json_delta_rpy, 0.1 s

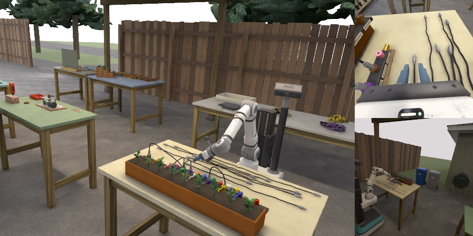R 557 -153 63, 11 -76 -64, -99 -13 -1, 25. Base. Camera 1868 740 816, -74 -61 -29, -65 76 6

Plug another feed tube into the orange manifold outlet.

{"arm": {"position": {"x": 0.3, "y": -3.9, "z": -2.6}}}
